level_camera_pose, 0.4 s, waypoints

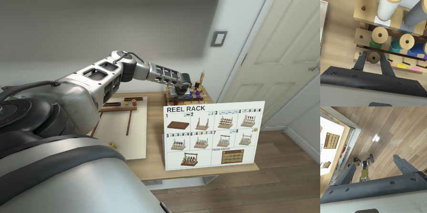R 464 285 -19, 0 100 0, 77 0 -64, 110. L 108 454 548, -3 91 41, 100 0 8, 40. Base. Head 40 43. Camera 548, 0 68 73, 100 0 0
R616571245500600500577500436110 L527613387497591541600500508040 B500500500 E500500

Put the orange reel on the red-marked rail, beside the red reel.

L524598388497591541600500508040
